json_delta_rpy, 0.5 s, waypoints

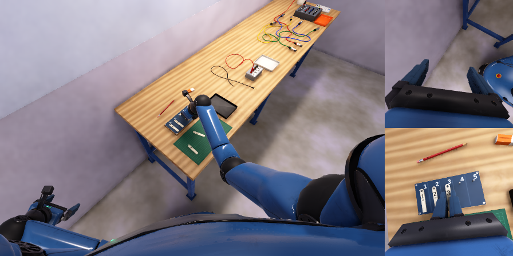R 668 -79 55, 42 31 -85, 60 -80 0, 11. L 308 472 74, 48 7 -88, -44 -84 -31, 94. Base. Head -11 57. Camera 99 -13 806, 53 -10 -84, -19 -98 0

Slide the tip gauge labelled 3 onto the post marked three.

{"right": {"position": {"x": 1.6, "y": 7.2, "z": -9.0}, "rotation": {"roll": 0.0, "pitch": 0.0, "yaw": 1.0}, "grip": 0.00}, "left": {"position": {"x": -0.1, "y": 0.1, "z": 0.1}}}
